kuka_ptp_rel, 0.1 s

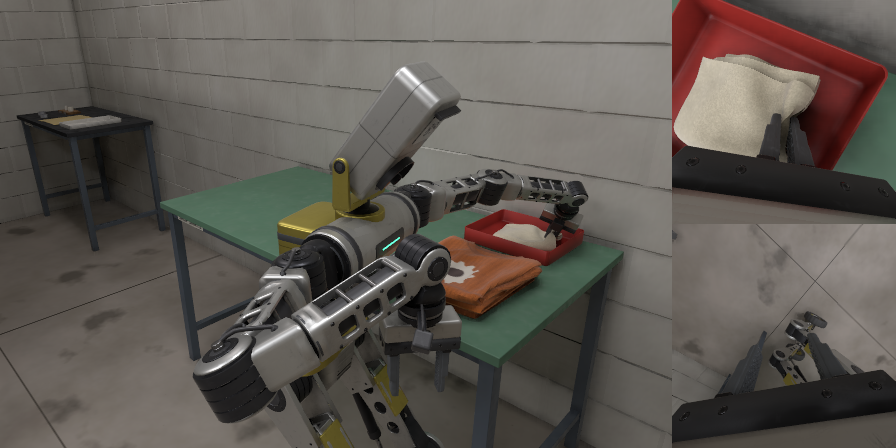R joints 95 71 -69 132 -70 108 -66, 297 -260 987, 0 0 -100, -76 -64 0, 59. L joints 86 75 -105 32 74 -76 54, 271 805 843, -31 42 -85, 95 9 -30, 10. Torso joints 329. Base. Camera 563 -862 1506, -52 77 -36, 83 55 -2

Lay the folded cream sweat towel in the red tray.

L: PTP_REL {A1 1.60, A2 0.72, A3 0.23, A4 1.48, A5 -1.43, A6 -1.29, A7 0.28}
L: GRIP(5.6)
